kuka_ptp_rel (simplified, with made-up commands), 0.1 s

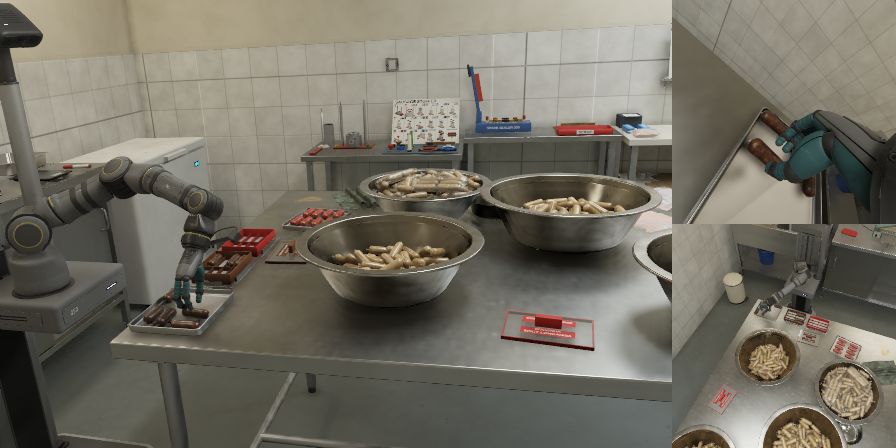R joints -34 63 -67 71 19 70 80, 559 -119 901, 0 0 -100, -14 -99 0, 24, tips 13 21 105, 18 58 105, 3 58 105. Torso joints 493. Base. Camera 1177 -1162 1433, -25 92 -30, 97 25 -6

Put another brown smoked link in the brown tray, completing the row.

PTP_REL {A1 -0.01, A2 0.36, A3 0.30, A4 0.35, A5 0.13, A6 -0.59, A7 0.23}
GRIP(24.6)
